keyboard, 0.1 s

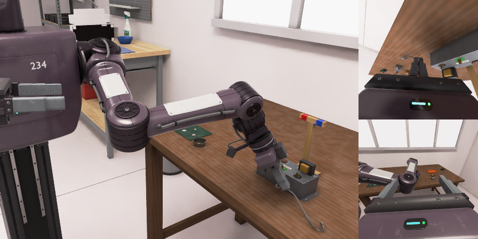R -213 178 532, 93 7 37, 37 -10 -92, 110. L 296 484 730, 52 84 -18, 32 0 95, 2. Camera 555, 1 38 92, 100 -2 0

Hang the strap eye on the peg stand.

L> r7 w2 k2 q3 j1 x2
